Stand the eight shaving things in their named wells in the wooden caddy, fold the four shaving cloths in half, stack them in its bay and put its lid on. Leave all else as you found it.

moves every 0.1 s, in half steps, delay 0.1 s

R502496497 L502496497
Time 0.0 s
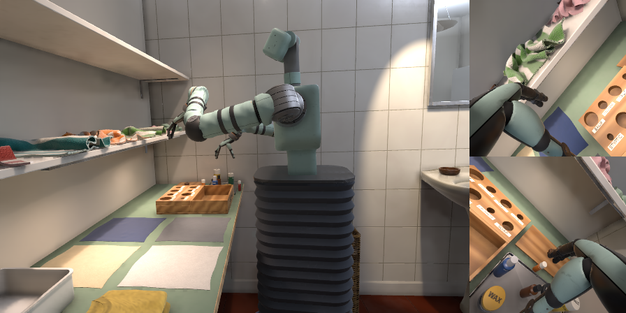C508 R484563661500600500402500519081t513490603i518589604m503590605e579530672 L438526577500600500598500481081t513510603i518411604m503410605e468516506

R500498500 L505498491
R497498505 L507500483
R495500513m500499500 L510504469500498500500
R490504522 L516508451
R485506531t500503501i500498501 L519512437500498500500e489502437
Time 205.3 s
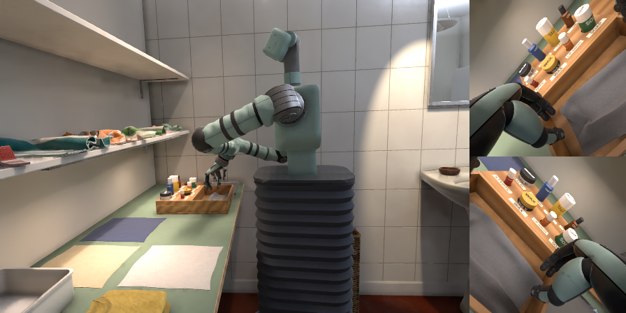C508 R477586629508600499401508509026t512520604i518559605m503559606e564561649 L472586582508600499599492491024t513479605i518442606m504442605e472526509

R493482496500500512500t500498500i500501500m500501499 L494482494501500510500t500501500i500499500m500499500
R495488497501500507500t500495500i500505500m500506500 L496486495501500507500t500506500i500494500m500494500
R497490498502500505500m500504500 L499490497t500505500i500495500m500495500
L501496498501500503500
hold
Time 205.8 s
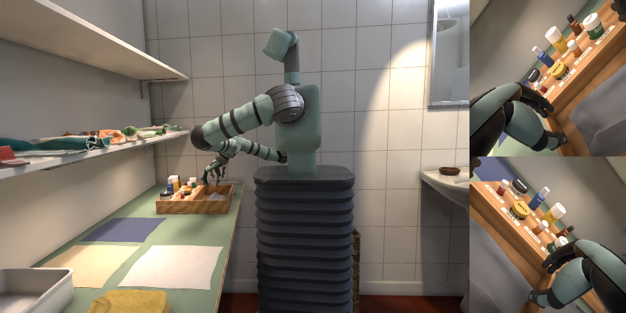C508 R475583629500600500400500509037t512515604i518564605m503565605e565562648 L470583581500600500600500491037t512485605i518436606m503436605e471524509

hold
hold
B500501501
B499509506
R502496497 B498521514
B498528519
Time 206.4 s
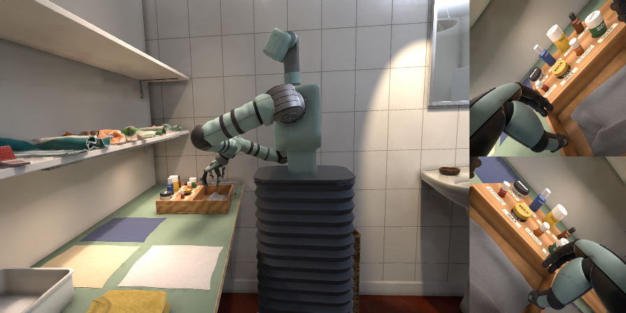C508 R473584624500600499400500507039t512514604i518565605m503566606e562562644 L470583577500600499600500493039t512487605i518435606m503434605e472524503

B498524517
B499512508
hold
hold
hold
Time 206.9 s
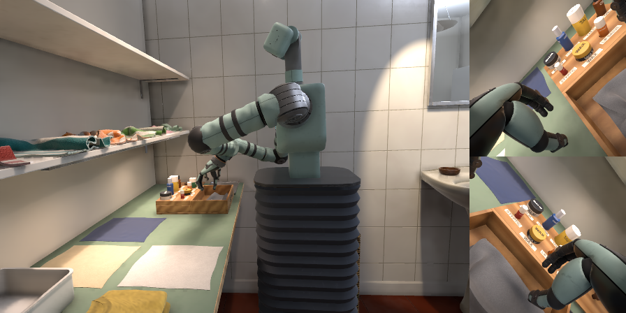C508 R470583613500600500400500504039t512514604i518565605m503566606e559561638 L468583566500600500600500496040t512487605i518435606m503434605e472524495

hold
hold
hold
hold
L503496504
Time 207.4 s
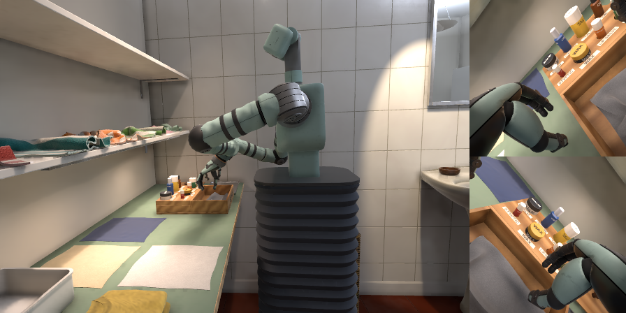C508 R469583613500600500400500504039t512514604i518565605m503566606e558562637 L467583565500600501600500496040t512487605i518435606m503434605e472524494

hold
R500498500 L503498499
R498496487 L497498489
R493496476 L490498476
R484496459 L480498461
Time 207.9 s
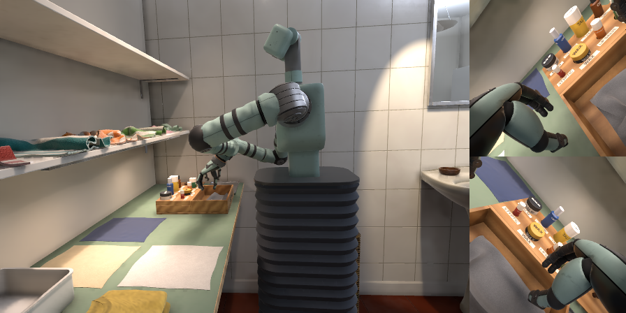C508 R469583612500600500400500504039t512514604i518565605m503566606e558562637 L467583565500600500600500496040t512487605i518435606m503434605e472524493

R477496443500502500500 L469498448500502500500
R472498432 L462498437
R468498422500502500500 L458498431500502500500
R465498419500504500500 L456500427500502500500
R465498419 L457500426500502500500
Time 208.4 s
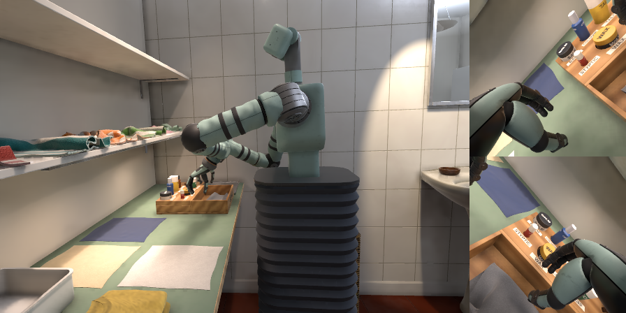C508 R461584595500600500400500506039t512514604i518565605m503566606e547566627 L457584549500600500600500494040t512487605i518435606m503434605e469522478

R467496420499502502500 L457498426500504500500e500478427
R469496421499502502500 L456498427
R467498420500502500500 L456498427498502499500
R466498421500502500500e444490457 L458500428
R462502424499502502500e438478477 L455502429500502500500
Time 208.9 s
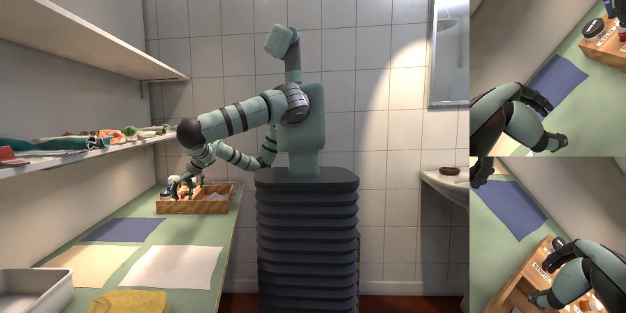C508 R451584573501600500400501509039t512514604i518565605m503566606e533568610 L444584529500600500600500491040t512487605i518435606m503434605e470517457

R456510432499502502500e433468488 L452506434
R445522446499502502500e434464491 L447514443499502502500
R438532463e435458498 L441526453
R436540480500502504500e444460498 L438538468501502503500
R435544493e456466489 L437544481
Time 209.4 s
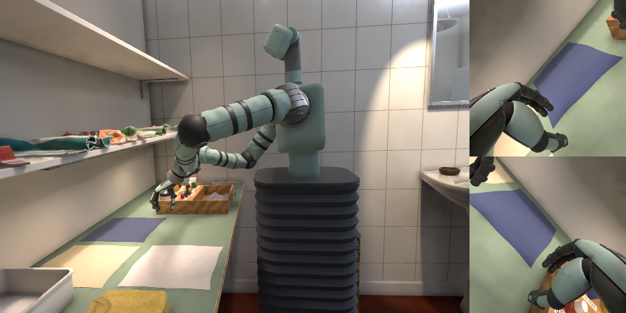C508 R436590557500600501401500511039t512514604i518565605m503566606e514560606 L429589512500600500599500490040t512487605i518435606m503434605e474515445

R435548498497500505500e462468479 L438548488500500504500
R434548500 L440548492502500505500
R438544500498500503500 L444546494502500505500
R445540499500500504500 L449544492
R454532500 L459534495500500504500
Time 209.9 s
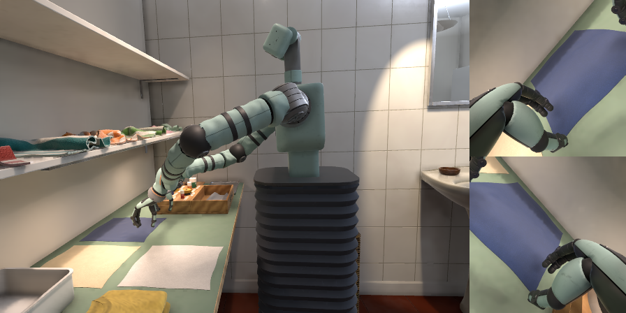C508 R416605555497600501401497511039t512514604i518565605m503566606e501548595 L410605508497600500599503489040t512487605i518435606m503434605e473524454

R465524501498500503500 L469524499
R478514502 L479516500
R489506503 L490508501
hold
L502498501
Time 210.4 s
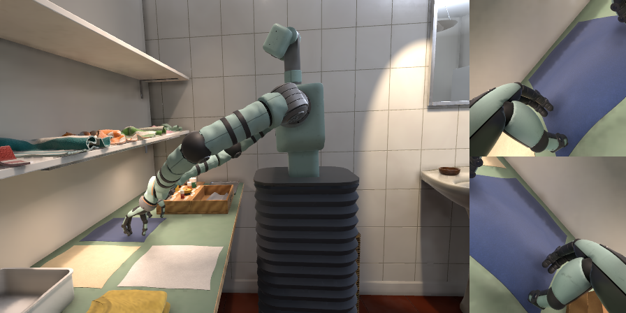C508 R410610555496600501401496511039t512514604i518565605m503566606e497543587 L404610508496600500599504489040t512487605i518435606m503434605e473527459

R503498504
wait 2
R504496500
hold
L503496502
L503496504
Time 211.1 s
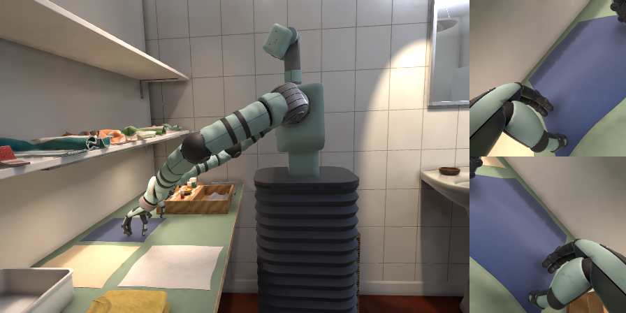C508 R410610555496600501401496511039t512514604i518565605m503566606e497543587 L404610508496600500599504489040t512487605i518435606m503434605e473527459

hold
hold
hold
R503498502 L504498500
R503500502 L504500500
R504504500 L502506501
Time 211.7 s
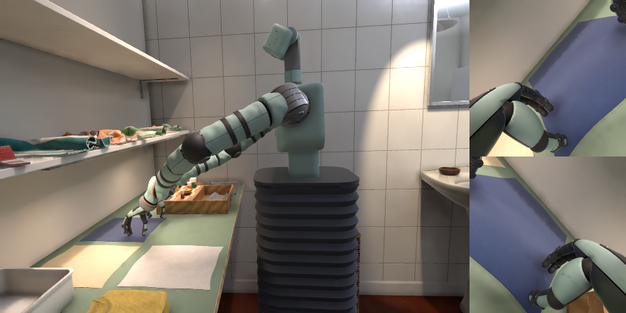C508 R410610555496600501401496511039t512514604i518565605m503566606e497543587 L404610508496600500599504489040t512487605i518435606m503434605e473527459

R503508502 L502510501
R503508502 L502508501
R503506499 L503506502
R502502501 L503504502e497500510
R503502502
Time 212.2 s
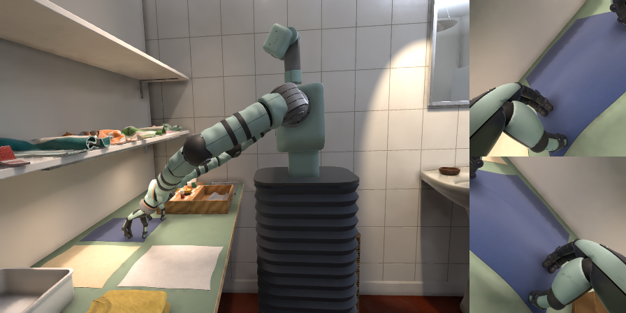C508 R409613555496600500401496511039t511513604i518565605m503566606e496542584 L404612508496600500599504489040t512487605i518435606m503434605e474529461

Rt502499501 Lt501501500
hold
Lt502502500
Rt502499500
hold
hold
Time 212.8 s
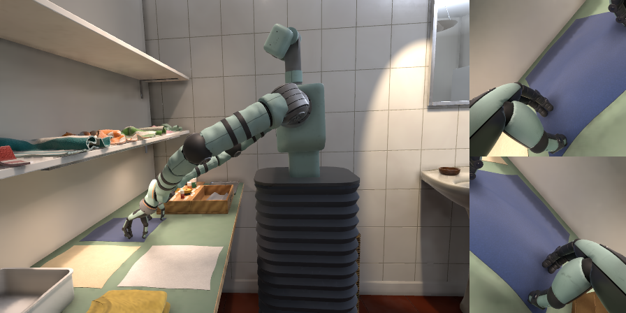C508 R409613555496600501401496511040t512513604i518565605m503566606e496541583 L404613508496600500599504489039t512486604i518435606m503434605e473529461

R503500502t503499500 Lt503501500
L502504501
Rt502501500i500498500m500498500 Lt502499501i500502500m500502500
Rt501505500i500496500 L502502501t501495500i500504499
R502502501t500502500i500499500 L500502500t501498501i500502500
Rt501507499i500496499m500498499 L500502500
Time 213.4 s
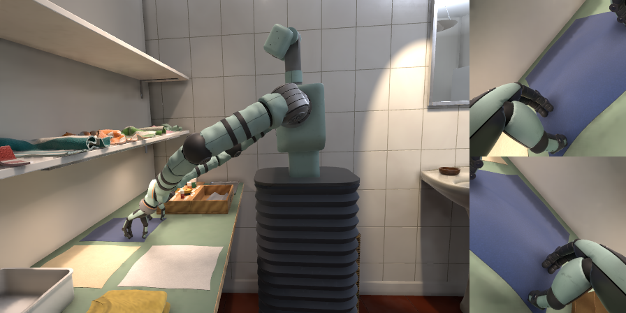C508 R410613555496600501401496511038t512514604i518564605m503564605e496542583 L404613508496600500599504489038t512486604i518436606m503436605e473528462

Rt501503500i500499500m500498500 Lt501497500i500501500m500502500
Rt501504500i500497500 Lt501495499i500503499
R499500502t501511498i500493499m500496499 L499502502t502488498i500508499m500504499
Rt501503500i500499500m500499500 Lt501497500i500501500m500501500
Rt501510499i500495499m500497499 L500502500t501490498i500505499m500503499
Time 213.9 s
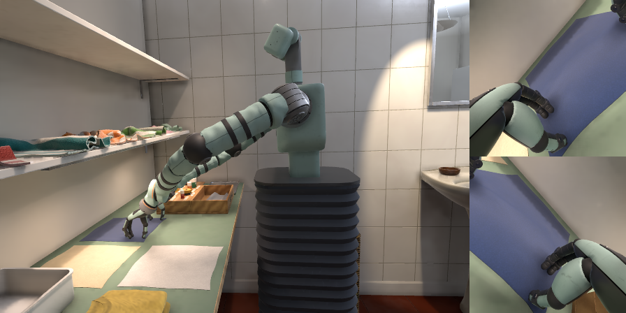C508 R409613555496600500401496511033t512515604i518559605m503562605e496541582 L404613508496600500599504489033t512485604i518440605m504438605e473529462

Rt500500501i500503501m500500501 L500502500t500501500i500498500m500501500
R502500501t501505500i500497500m500499500 Lt501493499i500504499m500502499
R501502503t500499501i500503501m500500501 Lt500501501i500497501m500500501
Rt501501500i500501500m500498500 L500502500t500499501i500500501m500501501
Rt501504500i500498500 Lt501497500i500500501m500501500
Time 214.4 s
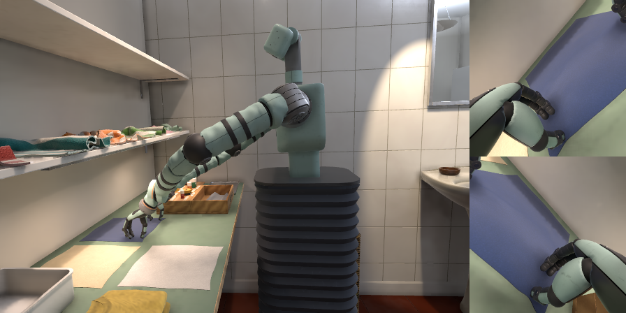C508 R409613555496600500401496511027t512519604i518557605m503560605e496540582 L404613508496600500599504489026t512481604i518443604m504441605e473529462

R501502503t501501500i499500500m500499500 L499504502t501488498i500508499m500504499
Ri499500500 Lt500499500i500500499m500501500
Rt500503500i500499500m500498500 L498502499t500501500i500499500m500502500
R499502502t501506499i500496499m500498499 Lt501497500i500502500
Rt500503500i501499500m500498500 L497502501t500499500i500499500m500501500
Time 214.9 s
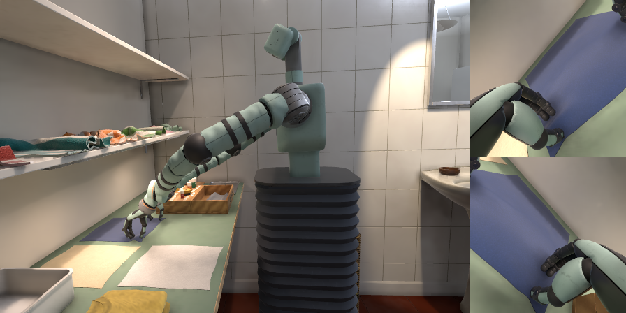C508 R409613555496600500401496511027t512519604i517558605m503558605e495540581 L404613508496600500599504489023t513479604i518444605m504443605e473529462

R501502503501500503500t501509498i500496499m500498499 Lt500493499i500503499m500502499
Rt502517496i500492498m500496499 Lt500501500i500500501m500502500
Rt501504500i500499500m500499500 Lt501491498i500505499m500502499
R501500503t501511497i500494498m500496499 Lt502480494i499512497m500505499
Rt499495502i500505502m500501501 L500504500t500501500i500499500m500500501
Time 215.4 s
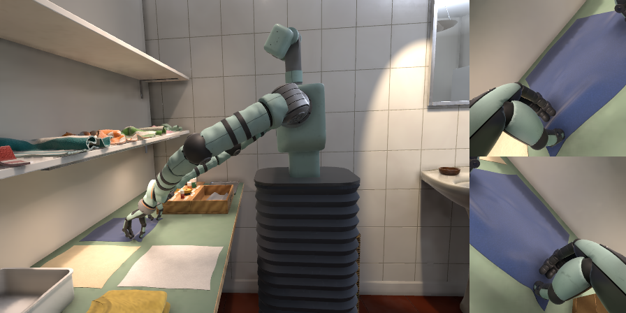C508 R408613555495600501401495511011t513529603i518550604m503554604e495540580 L403613508496600500599504489021t513479604i518446605m504445605e473529463

R502500501t500502500i500499500m500499500 Lt500493499i500504499m500502500
Rt501512496i500493498m500496499 Lt501486495i500510496m500506498
Rt503523490i499483493m500491496 L502500501t502478490i499517493m500508497
R503500502t503520492i499486495m500492497 L500502500t502482492i499513495
Lt502486494m500504499
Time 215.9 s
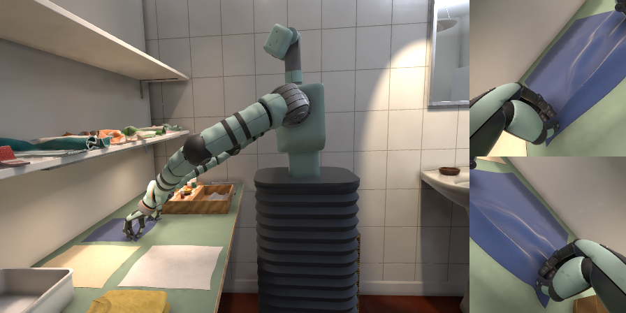C508 R408613555495600501401495511000t514537600i517545602m503550603e495539579 L403613508496600500599505489000t513466601i517454603m504452603e473529463

R503498504t502509496m500498500 Li501512496
Rt500489505i501505503m500504504 L500500500t503484493i501514495m500504499
Rt501494504i501503502m500504503 L500502500t502483493m500505499
R503500504t502502500i500499500m500501501 L500502500t502484493
Rt501492503i501505502m500503502 Lt501487495i497511496m500503499
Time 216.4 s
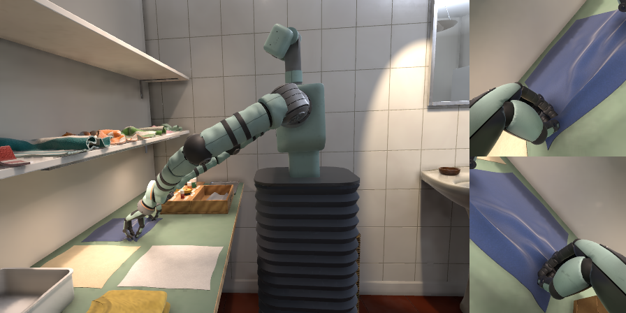C508 R408613555495600501401495511000t512536602i517545604m503548604e495537577 L402613508495600500599505489000t514466602i520455604m503454603e473529464

Rt501491503i500506502 Lt500491497i497508497m500502499
Rt501489503i501507502m500503502 L501504503500500500500t500495499i497505498m500501500
Rt501488503 L500504500t500497500i499504499m500500501
Rt500487503m500504502e499492490 Lt500499501i500502500m500499501
Rt500487503i500504501 Lt501501501i500502500
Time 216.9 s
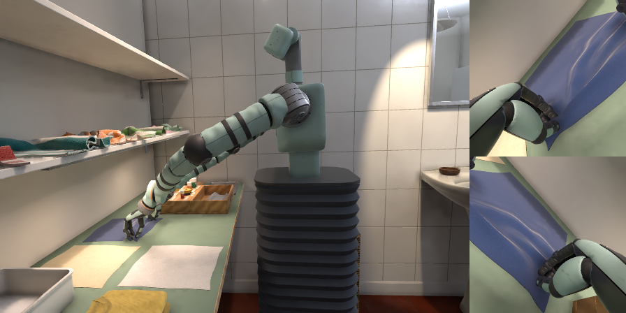C508 R407613555495600501401495511001t513535603i518549605m504548605e494537576 L402613509495600501599505489000t513467603i517455604m503454604e473529464

Rt500486503i500504501
Rt500486503
Rt500496501i500498499m500501500 L503504499t500498500i500504499m501501500
R506504501t501507497i499491497m500497498 L503502499t501493498i499506498m501503499
R506502501t502516493i499486495m500493497 Lt501492497i499507497
Rt503523489i499483493m500491496
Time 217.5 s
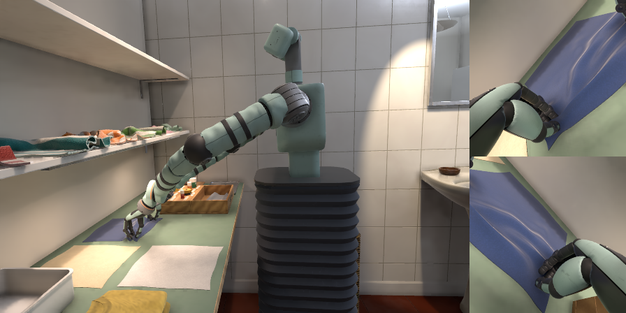C508 R407613555495600501401495511003t513534603i518549605m504549605e494536575 L402613509495600500599505489000t513467603i518455605m504454605e473529464

R506498501t503522488i499485493m500492497 L503502499t502486494i499512495m500505498
R506498501t504521488i499485492m500494497 Lt504476488i499518491m500508496
Ri497485492m501494497 Lt504473485i499520489m500509495
R503496502t500492505i499501502m500500503 L503496499i499520489
Rt501493505m500499503
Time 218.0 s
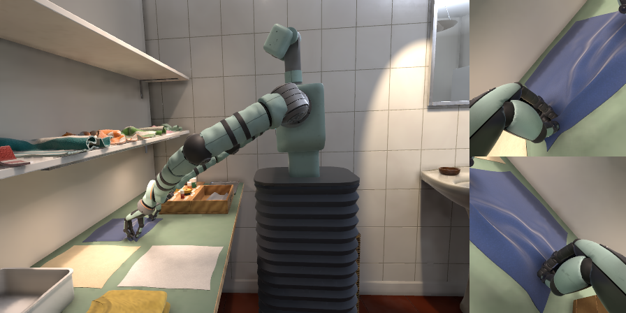C508 R408614556495600501401495511000t512543600i518544603m503543603e494537579 L402613509495600501599505489000t512466603i517455605m504456604e473529463

R504496500t500495504i499500502 Lm501508496
Rt501501502i499496500m500496501 L502498501t504473485i498521489
Rt501502500
Rt501502500i500494498
Rt501509497i499491497m501495498 Lm500508496
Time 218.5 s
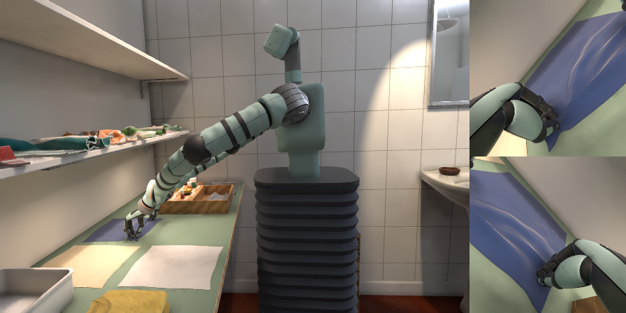C508 R407613556495600501401495511000t512539605i518545606m503541606e494537580 L402613509495600500599505489000t513466603i518455605m504456604e473529463

Rt503521491i498483493m501491495
Rt505532483i496477488m502488493
Rt505533481i496475486m501487492
Rm500488493
Ri497479488
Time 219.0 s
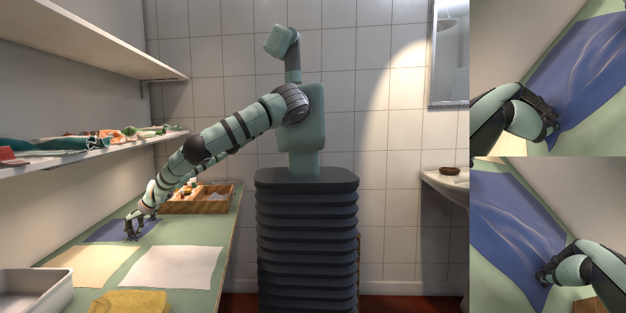C508 R407613555495600501401495511000t512543604i518540605m503538605e494537579 L402613509495600500599505489000t513466603i518456605m505457604e473529463

hold
Rt506529482
hold
hold
hold
Rt506528483
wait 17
R508500502 L504500500
R512500502 L507502499
R515500502 L512500500
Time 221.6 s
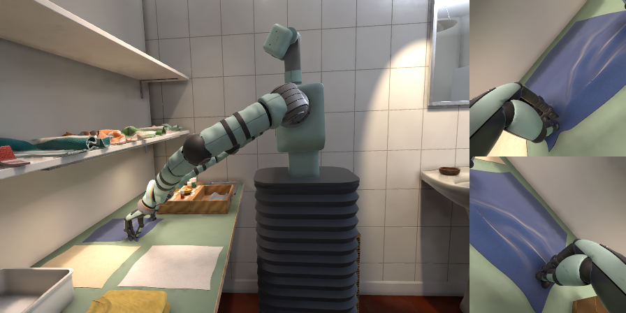C508 R408613555495600501401495511000t512544603i518540605m503538605e494537580 L402613509495600500599505489000t513466603i518456605m505457604e473529463

R518500501 L516502500
R521502500 L519502499
R521502500 L521502500
R522502501 L522502498
R523502499 L522502498
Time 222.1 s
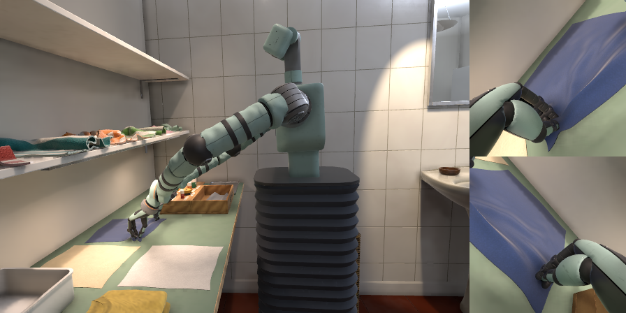C508 R411613555495600501401495511000t512544603i518540605m503537605e496541588 L406613508495600500599505489000t513466603i518456605m505457604e474529460

R523502499 L522502498
R521502500 L522504498
R521502500 L521502500
R519502499 L519502499
R516502500 L516502500
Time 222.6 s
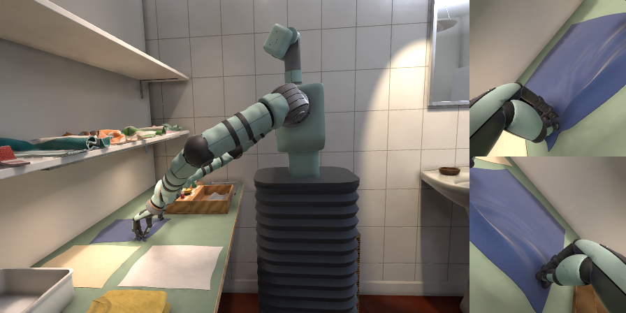C508 R416613555495600501401494511000t512544603i518540605m503537605e498545594 L411613508495600500599505489000t513466603i518456605m505457604e475530456

R512502500 L512502500
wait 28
R504500500
R504498500
R502492501499500497500
R500486500
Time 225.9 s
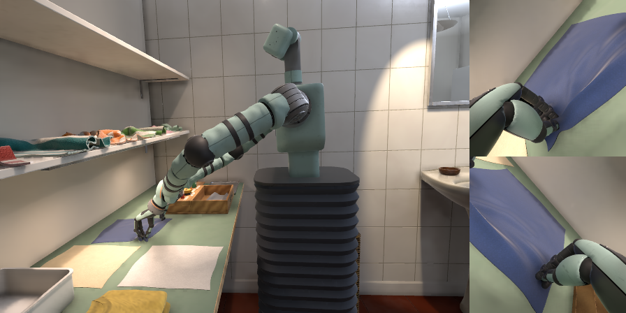C508 R418613554495600501401495511000t512544603i518540605m503537605e499546595 L412613508495600500599505489000t512466603i518456605m505457604e475530455

R500484500t504518490i498486493m501495496
R498486499498500499500t502505497i499494497m500500498
R497490501t501488501i500505500m500510501
R499494502t500484501i501512502m499512501
Rt500483501i501511501m499515501
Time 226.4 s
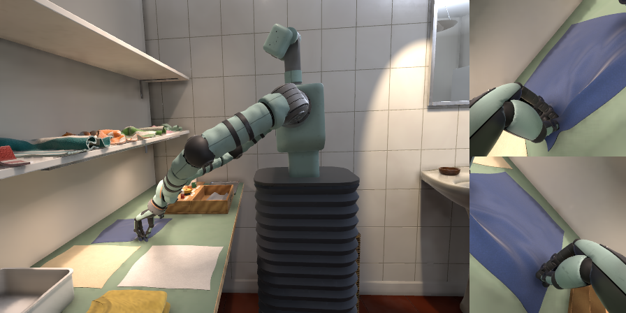C508 R417610554497600500401497511000t512542602i519545605m503542604e498545596 L412613508495600500599505489000t512466603i518456605m505457604e475530455

Rt499481502i501511501
Ri500505500m500507501
Rt500494501m501502500
hold
Rt501500500i499500499
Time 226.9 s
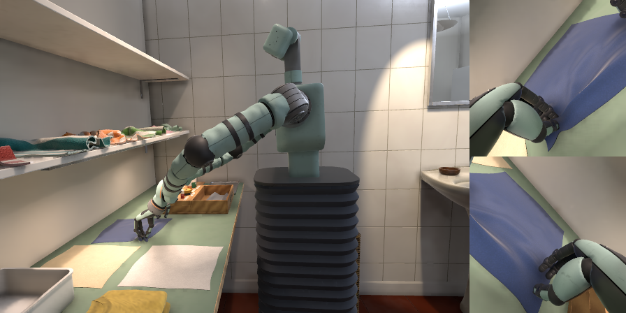C508 R417610554497600500401497511019t511523604i519555606m503554606e498545596 L412613508495600500599505489000t512466603i518456605m505457604e475530455

Rt501501501i499499499
R503498504t501501500
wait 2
R502496501
hold
Rt500494500i500506500m500506500
Rt500489500i500511500m500511500
hold
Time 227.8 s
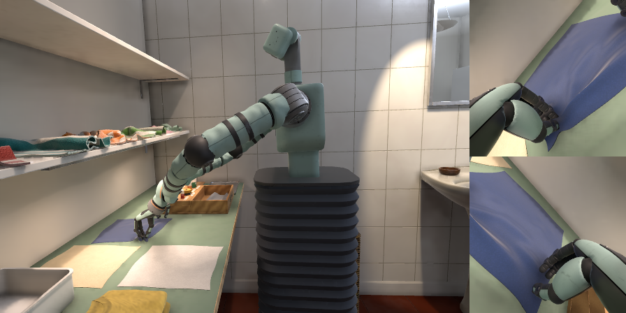C508 R417610555497600500401497511019t512524604i518555605m503555605e498545596 L412613508495600500599505489000t512466603i518456605m505457604e475530455

hold
hold
hold
hold
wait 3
R502500501
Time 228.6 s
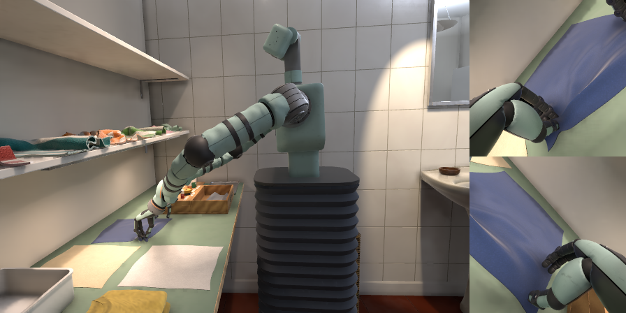C508 R417610555497600500401497511039t512514604i518565606m503565605e498545596 L412613508495600500599505489000t512466603i518456605m505457604e475530455

R502504501
R500506500
R500508500
R503506499
R503504499
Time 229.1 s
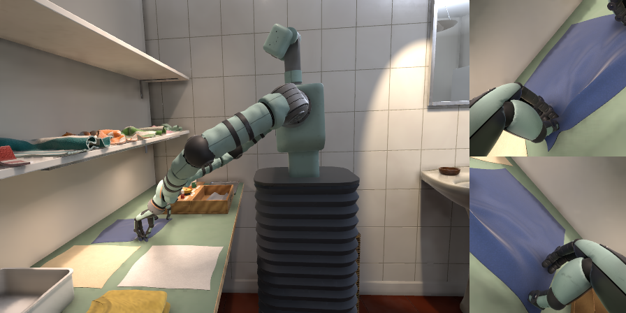C508 R416613555497600500401497511039t512514604i518565606m503565605e498545594 L412613508495600500599505489000t512466603i518456605m505457604e475530455

hold
hold
Rt501499501
Rt502499501
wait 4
Rt502501500i500499500m500499500
Rt501506499i499496499m500498499
R502502501t501511498i499493499m500496499
